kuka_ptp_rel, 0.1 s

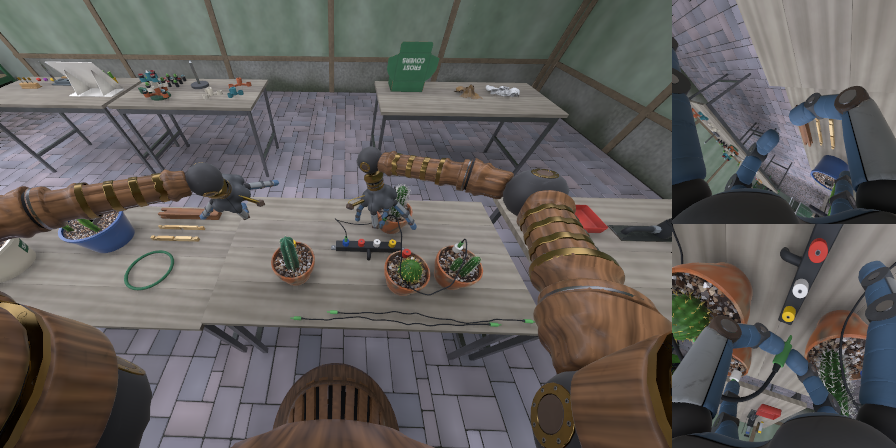R joints 29 81 -100 89 78 -98 86, 692 -169 200, -10 -30 -95, 91 -42 3, 8, tips 0 -13 162, 116 0 177, 1 14 161, -116 0 177. L joints 70 90 -103 125 46 -69 97, 698 377 298, 57 13 -81, -69 -48 -55, 25, tips 0 22 163, 144 0 159, 0 -23 163, -140 0 163. Torso joints 450. Base. Camera 114 5 889, 63 2 -77, 3 -100 0

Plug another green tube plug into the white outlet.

R: PTP_REL {A1 -1.01, A2 -1.36, A3 -1.39, A4 -2.15, A5 -0.98, A6 1.10, A7 -1.39}
R: GRIP(0.0)
L: GRIP(25.7)
